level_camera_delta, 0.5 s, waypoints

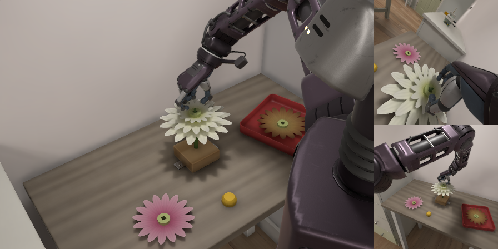R -6 649 842, 1 100 -2, -87 -1 -49, 22, tips 13 15 91, 14 62 91, 6 37 57, -8 35 51, -18 33 46. Base. Camera 819, -2 64 77, 100 4 0

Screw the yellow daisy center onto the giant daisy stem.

R529476440501499500512t499492502i499509502m500500504r500499504l500500502 B500500500
